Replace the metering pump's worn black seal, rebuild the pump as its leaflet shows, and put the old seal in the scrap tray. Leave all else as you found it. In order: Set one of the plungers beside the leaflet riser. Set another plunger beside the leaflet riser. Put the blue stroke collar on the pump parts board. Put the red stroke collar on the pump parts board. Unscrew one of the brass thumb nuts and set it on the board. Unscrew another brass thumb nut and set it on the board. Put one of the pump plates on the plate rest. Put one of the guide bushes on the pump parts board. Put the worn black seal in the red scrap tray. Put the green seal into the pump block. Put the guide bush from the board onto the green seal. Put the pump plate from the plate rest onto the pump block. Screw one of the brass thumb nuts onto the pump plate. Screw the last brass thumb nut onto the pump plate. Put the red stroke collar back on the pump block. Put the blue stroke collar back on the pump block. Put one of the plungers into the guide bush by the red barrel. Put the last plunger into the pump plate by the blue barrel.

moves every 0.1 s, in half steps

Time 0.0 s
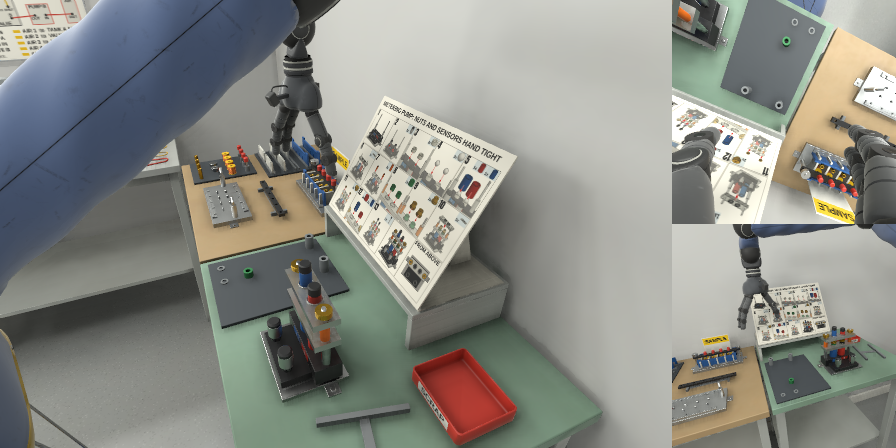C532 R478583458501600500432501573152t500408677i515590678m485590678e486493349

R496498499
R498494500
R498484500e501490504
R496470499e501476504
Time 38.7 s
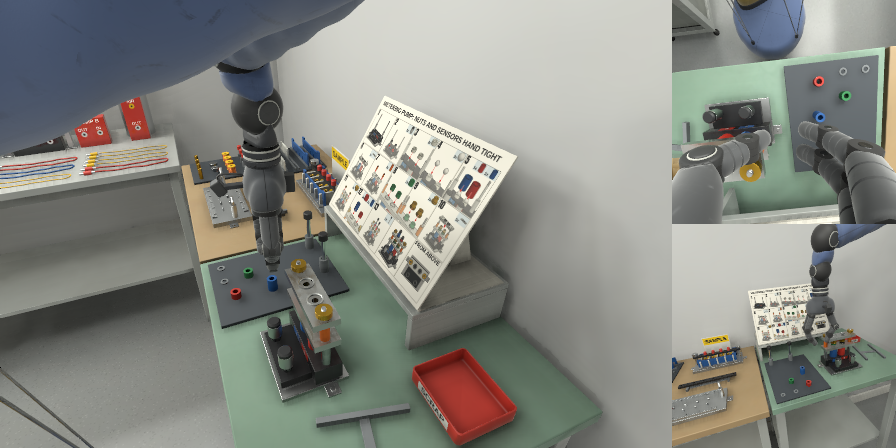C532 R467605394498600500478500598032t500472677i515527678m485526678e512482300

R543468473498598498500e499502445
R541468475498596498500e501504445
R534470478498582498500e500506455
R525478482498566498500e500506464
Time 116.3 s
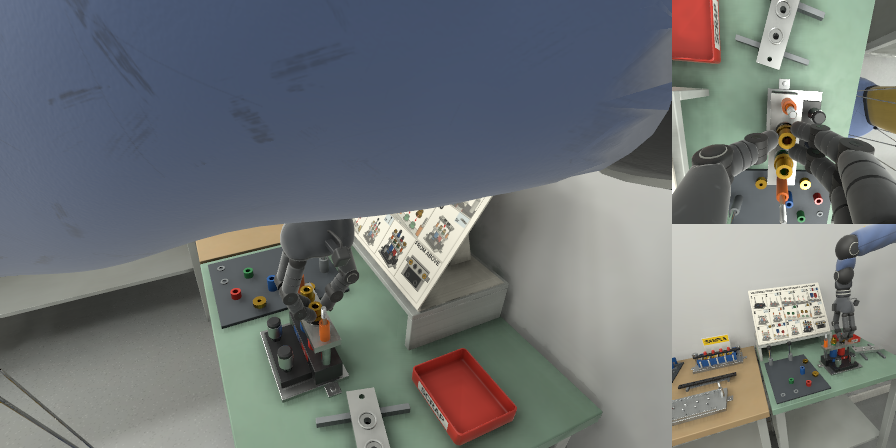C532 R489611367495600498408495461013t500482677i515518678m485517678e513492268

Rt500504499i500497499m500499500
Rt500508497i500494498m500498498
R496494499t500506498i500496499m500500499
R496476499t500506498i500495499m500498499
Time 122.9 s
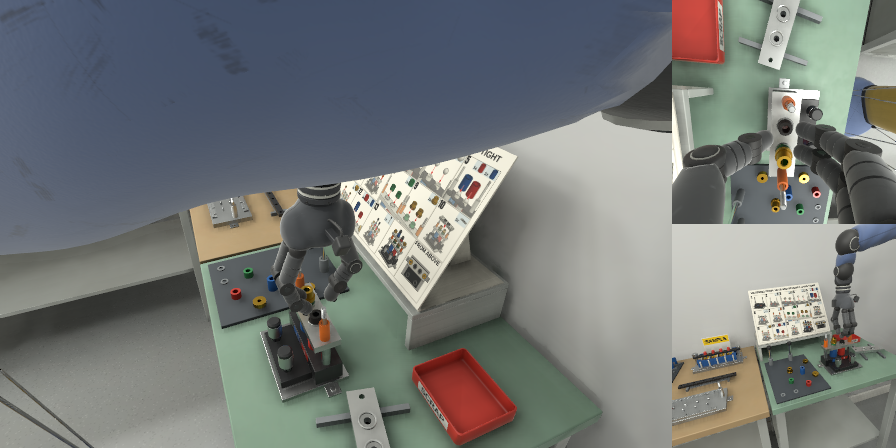C532 R489607368495600498408495461026t500475676i515524678m485523677e512490267

hold
hold
hold
R498512502
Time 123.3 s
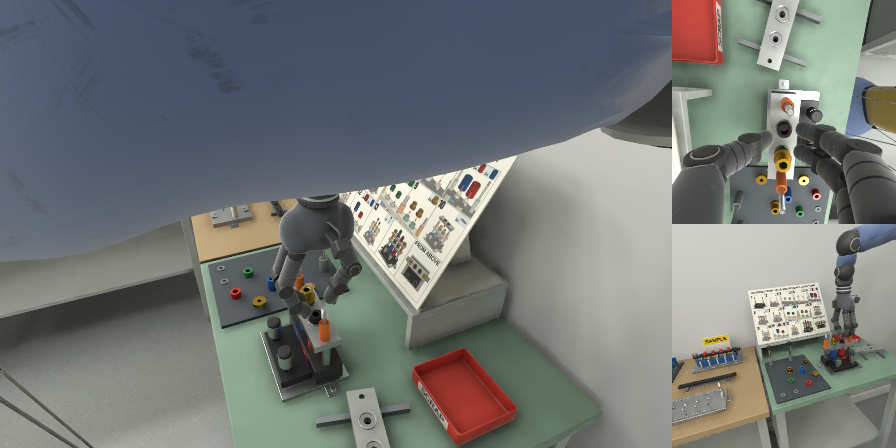C532 R489608367495600498408495461026t500475676i515524678m485523677e512490267

R500526502t500504500i500496500m500497500
R498530500t500505500
R496526499i500496500m500496500
R496514499t500505500i500496500m500496500
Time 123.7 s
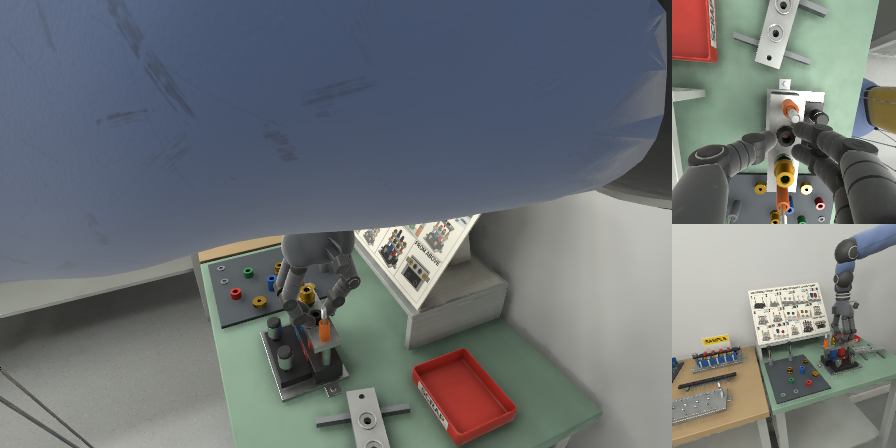C532 R489615367495600498408495461018t500480676i515520678m485520677e513494268

Rt500505500i500496500
Rt500505500i500496500m500496500
Rt500499500i500499500m500496501
Rt500499500i500501500m500500501
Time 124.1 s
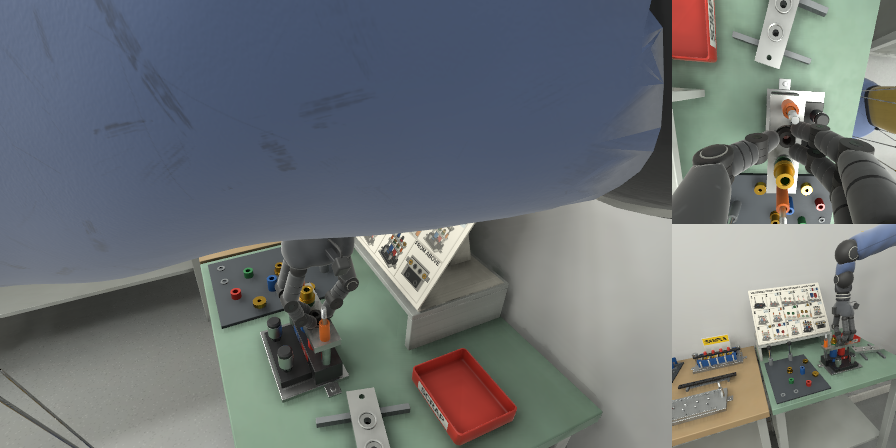C532 R489615367495600498408495461013t500482677i515518678m485517678e514494268

Rt500505498i500497499m500499499
R498496500t500509497i500495498m500498498
R498480500t500507498
R498460500t500506498i500494498m500496499e492482490
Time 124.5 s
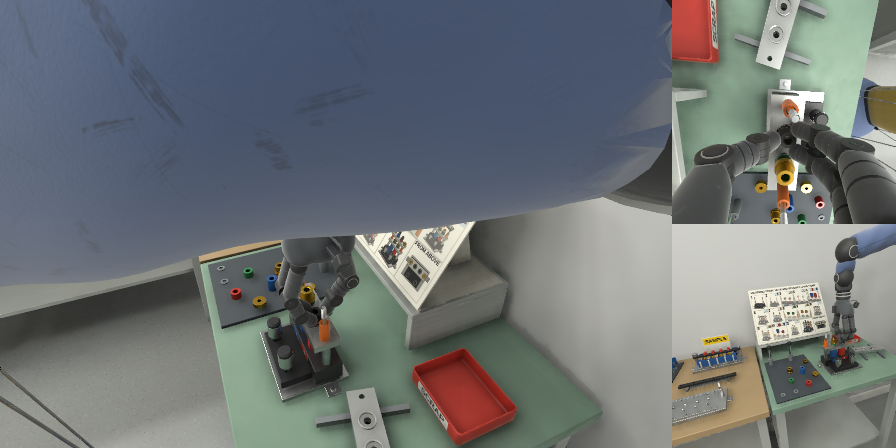C532 R490613367495600498408495461010t500485676i515518678m485517677e513494268

R500434500500498500500m500496499e486470485
R504418499500494500500t500506498e483466479
R517420493498488500500t500507498i500493498
R534434490498480500500t500508497i500492497m500496498
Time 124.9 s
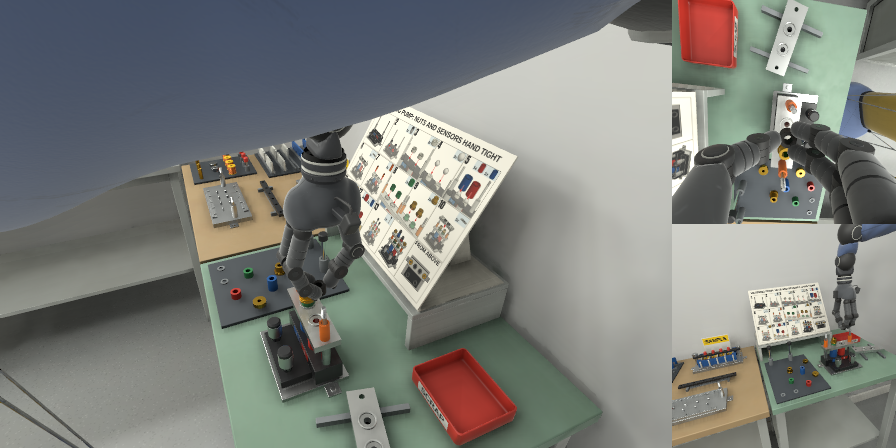C532 R493596366496600498411495455009t500485676i515518678m485516677e510486264

R553466487500472500500i500491497m500495498
R564498481500466500500
R571524478500462498500t500508497i500490497e501518480
R573542476500462498500m500497499e504524489
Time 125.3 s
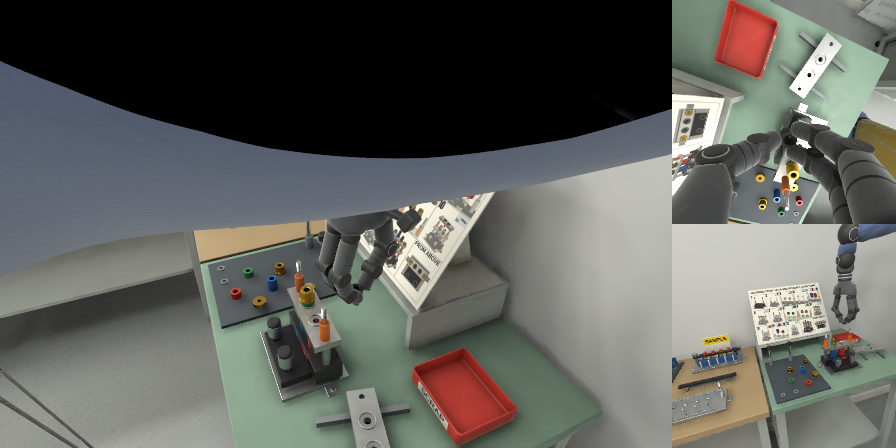C532 R508598362496600497426495433008t500485676i515517678m485514677e509487258

R573552478500462498500e506528491
R571558478501460496500
R571558476501460496500
R571556476500460498500
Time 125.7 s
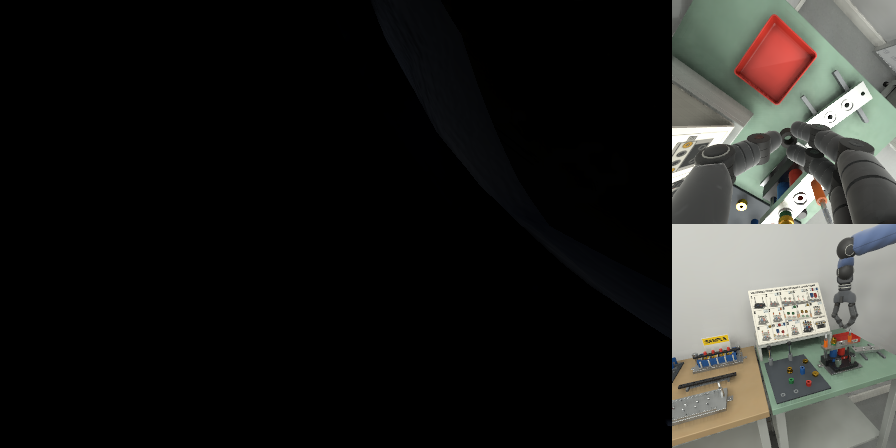C532 R525611356496600496450495414008t500486676i515518678m485514677e510493257

R573558476500460498500e508524501
R573558478501462496500e507520505
R569556477501464496500
R563548478501466496500e510536504
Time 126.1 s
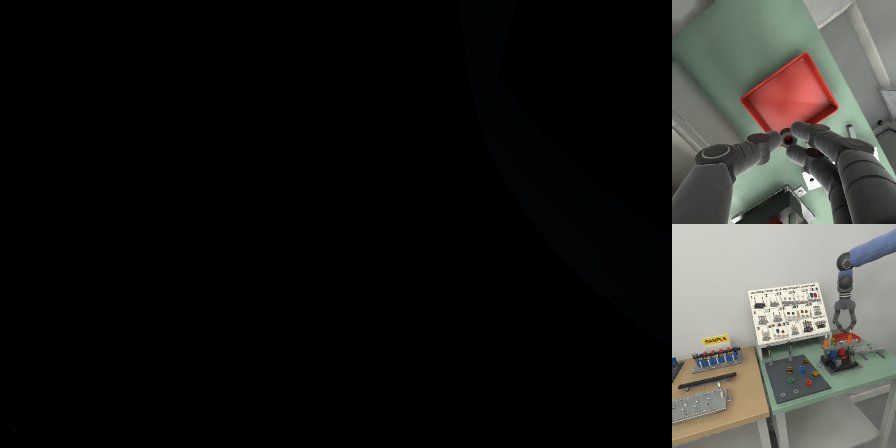C532 R541624351497600495477495403008t500486676i515518678m485514676e512498258

R547536484501474496500e510544500
R530524489500482498500e508532501
R513512494500490498500
hold
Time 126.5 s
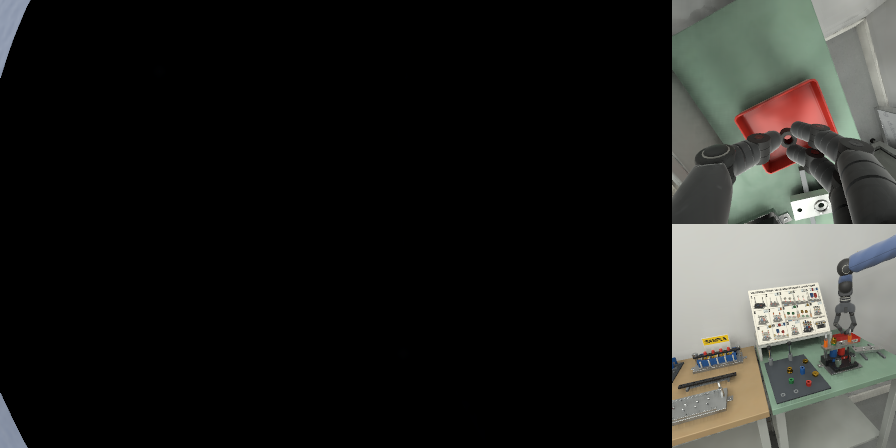C532 R547629349498600495488495401008t500485676i515517678m485514677e513503258

hold
hold
R502508502
R506522503
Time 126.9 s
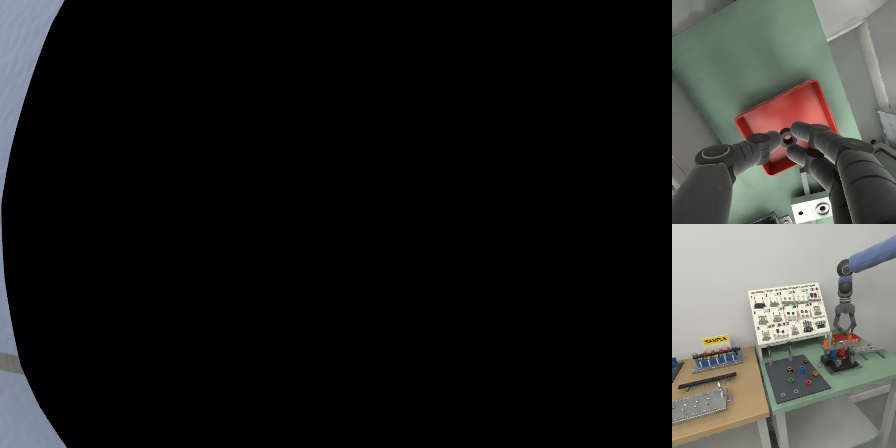C532 R548630350499600495488495401008t500485676i515517678m485514677e514504259

R502530502
R498534502
R498530500
R496524499e504526499
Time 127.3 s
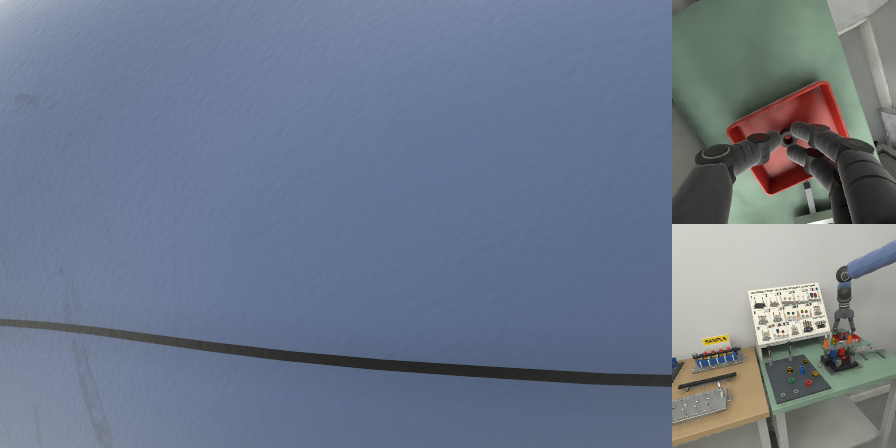C532 R548638350499600495488495401008t500485676i515517678m485514677e515507261

R496512499
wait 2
Rt500506497i500492497m500499500
Rt500502499i500497499
Rt500499500i500501500m500501500
